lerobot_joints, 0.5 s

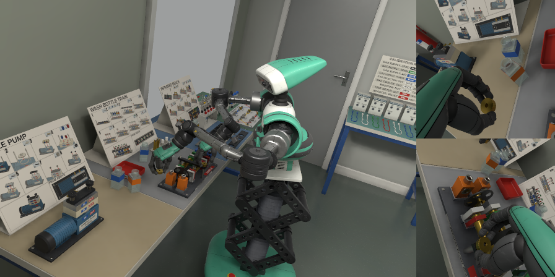R joints 91 12 -95 123 44 -87 88, 335 119 95, 0 -1 -100, 90 43 -1, 24, tips 15 28 123, 23 67 125, 6 67 124, -10 40 65, -21 39 59. L joints 102 77 -96 121 53 -78 78, 501 333 137, 0 0 -100, -87 -49 0, 18, tips 14 -29 124, 23 -63 125, 6 -63 125, -10 -43 56, -22 -42 51. Torso joints 227. Base. Camera 255 1543 882, 5 -91 -42, -98 -14 17
{"right_j1.pos": 91.2, "right_j2.pos": 12.1, "right_j3.pos": -95.1, "right_j4.pos": 123.2, "right_j5.pos": 43.8, "right_j6.pos": -86.7, "right_j7.pos": 87.6, "right_grip.pos": 25, "right_thumb_x.pos": 15.1, "right_thumb_y.pos": 28.2, "right_thumb_z.pos": 123.4, "right_index_x.pos": 23.2, "right_index_y.pos": 66.6, "right_index_z.pos": 124.8, "right_middle_x.pos": 6.0, "right_middle_y.pos": 67.4, "right_middle_z.pos": 124.5, "right_ring_x.pos": -9.8, "right_ring_y.pos": 40.4, "right_ring_z.pos": 65.4, "right_little_x.pos": -21.3, "right_little_y.pos": 38.8, "right_little_z.pos": 59.1, "left_j1.pos": 101.8, "left_j2.pos": 76.9, "left_j3.pos": -95.9, "left_j4.pos": 120.9, "left_j5.pos": 53.2, "left_j6.pos": -78.3, "left_j7.pos": 78.0, "left_grip.pos": 19, "left_thumb_x.pos": 14.2, "left_thumb_y.pos": -29.5, "left_thumb_z.pos": 124.1, "left_index_x.pos": 23.0, "left_index_y.pos": -62.5, "left_index_z.pos": 125.2, "left_middle_x.pos": 5.9, "left_middle_y.pos": -62.7, "left_middle_z.pos": 125.4, "left_ring_x.pos": -10.5, "left_ring_y.pos": -42.5, "left_ring_z.pos": 56.0, "left_little_x.pos": -22.2, "left_little_y.pos": -41.6, "left_little_z.pos": 50.6, "t1.pos": 227.0, "forward.pos": 0.0, "left.pos": 0.0, "turn_left.pos": 0.0}

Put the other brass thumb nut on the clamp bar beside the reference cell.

{"right_j1.pos": 93.3, "right_j2.pos": 22.0, "right_j3.pos": -95.9, "right_j4.pos": 124.0, "right_j5.pos": 51.9, "right_j6.pos": -62.1, "right_j7.pos": 54.8, "right_grip.pos": 19, "right_thumb_x.pos": 15.8, "right_thumb_y.pos": 34.5, "right_thumb_z.pos": 122.1, "right_index_x.pos": 22.8, "right_index_y.pos": 62.6, "right_index_z.pos": 123.9, "right_middle_x.pos": 6.0, "right_middle_y.pos": 64.0, "right_middle_z.pos": 123.6, "right_ring_x.pos": -9.8, "right_ring_y.pos": 40.4, "right_ring_z.pos": 65.4, "right_little_x.pos": -21.4, "right_little_y.pos": 39.0, "right_little_z.pos": 58.9, "left_j1.pos": 101.8, "left_j2.pos": 77.0, "left_j3.pos": -95.9, "left_j4.pos": 121.0, "left_j5.pos": 53.1, "left_j6.pos": -78.3, "left_j7.pos": 78.0, "left_grip.pos": 3, "left_thumb_x.pos": 16.9, "left_thumb_y.pos": -52.4, "left_thumb_z.pos": 116.2, "left_index_x.pos": 21.7, "left_index_y.pos": -49.0, "left_index_z.pos": 120.4, "left_middle_x.pos": 5.6, "left_middle_y.pos": -53.4, "left_middle_z.pos": 121.6, "left_ring_x.pos": -10.7, "left_ring_y.pos": -42.7, "left_ring_z.pos": 55.9, "left_little_x.pos": -21.8, "left_little_y.pos": -41.6, "left_little_z.pos": 50.4, "t1.pos": 227.3, "forward.pos": 0.0, "left.pos": 0.0, "turn_left.pos": 0.0}
